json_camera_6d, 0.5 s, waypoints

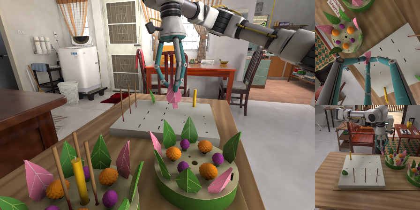R 53 -52 502, 7 97 21, -20 -20 96, 3, tips 0 -10 198, 5 5 197, -4 4 197. Camera 1105, 0 -94 -35
{"arm": {"position": [0.053, -0.052, 0.502], "rotation": [-0.978, 0.109, -0.180, -0.199, -0.196, 0.960], "gripper": 0.003, "thumb": [0.000, -0.010, 0.198], "index": [0.005, 0.005, 0.197], "middle": [-0.004, 0.004, 0.197]}}

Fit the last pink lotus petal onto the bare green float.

{"arm": {"position": [0.113, -0.053, 0.440], "rotation": [-0.350, 0.146, -0.926, -0.936, -0.104, 0.337], "gripper": 0.039, "thumb": [0.000, 0.021, 0.185], "index": [-0.017, -0.023, 0.181], "middle": [0.018, -0.020, 0.182]}}
